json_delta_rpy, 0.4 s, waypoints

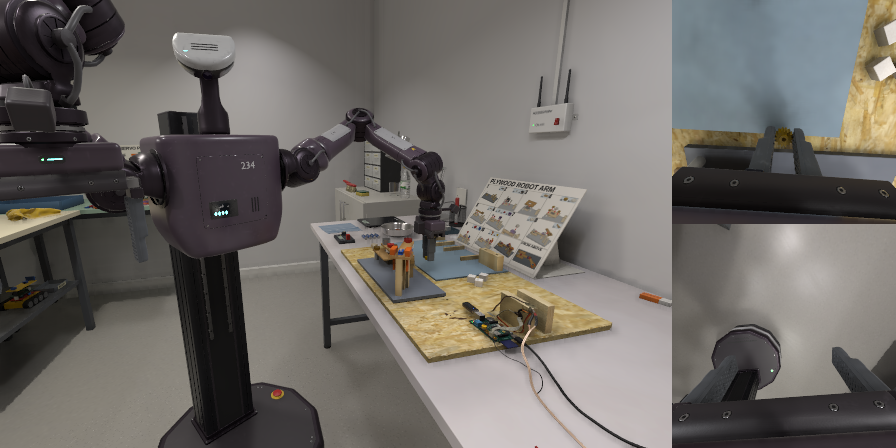R 425 -322 298, 0 0 -100, 0 -100 0, 110. L 314 539 64, 0 0 -100, 85 -52 0, 20. Base. Camera 847 -339 410, -72 66 -23, 68 73 -3

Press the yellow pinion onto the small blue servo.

{"right": {"position": {"x": -0.2, "y": -0.7, "z": -0.2}, "rotation": {"roll": 0.1, "pitch": -0.1, "yaw": 0.0}}, "left": {"position": {"x": 22.9, "y": -105.1, "z": 114.3}, "rotation": {"roll": -0.1, "pitch": 0.1, "yaw": -16.4}, "grip": 0.00}, "base": {"forward": 0.0, "left": -0.1, "turn_left": 0.0}}
